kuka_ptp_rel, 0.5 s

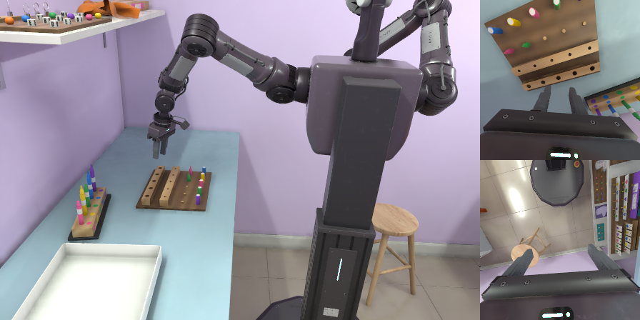R joints 144 1 -132 118 -32 33 -158, 375 -4 243, 0 0 -100, 0 100 0, 110. L joints 42 133 -87 107 -43 12 149, 129 661 162, 4 15 -99, -97 26 0, 36. Torso joints 770. Base. Camera -1087 207 730, 90 11 -42, 14 -99 5

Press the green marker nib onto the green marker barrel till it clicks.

R: PTP_REL {A1 0.03, A2 -0.02, A3 0.06, A4 0.03, A5 -0.02, A6 0.00, A7 0.07}
L: PTP_REL {A1 -0.89, A2 -10.18, A3 3.53, A4 7.70, A5 -0.32, A6 -11.98, A7 4.88}
L: GRIP(36.3)
